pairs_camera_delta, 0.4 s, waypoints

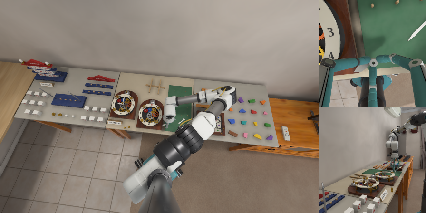R 69 147 1188, 1 39 92, 73 63 -27, 12, tips 0 -11 199, 12 7 199, -11 7 199. Base. Head -39 67. Camera 1229, 0 -39 -92

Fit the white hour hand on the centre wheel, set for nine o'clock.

position x=-119 y=-86 z=-33 rotation rx=-0.1 ry=+7.3 rz=+17.4 grip=-12 thumb thumb_x=+0 thumb_y=+6 thumb_z=-2 index index_x=-9 index_y=-5 index_z=-3 middle middle_x=+9 middle_y=-5 middle_z=-3 | base forward=+0 left=+0 turn_left=+0.0
